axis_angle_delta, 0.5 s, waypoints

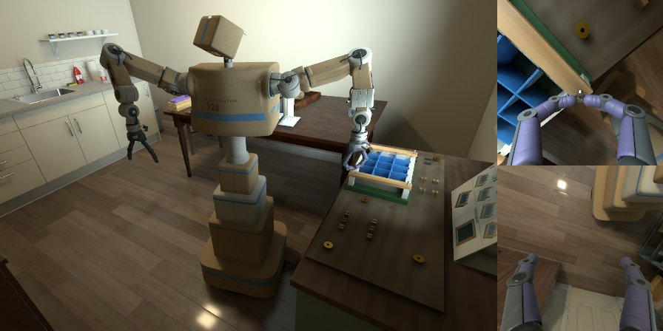R 295 -367 148, 0 0 -100, 0 100 0, 126, tips 0 -74 146, 0 74 147. L 145 581 111, 0 0 -100, 57 -82 0, 9, tips 0 13 130, 0 -13 130. Base. Camera 1204 469 713, -82 -28 -49, -29 96 -6

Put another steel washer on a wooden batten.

right position: 0.0 0.0 0.0
left position: 0.0 0.1 -1.6; gripper: 0.0; thumb: 0.0 -0.2 -0.1; index: 0.0 0.4 -0.2
base: 0.0 0.0 0.0
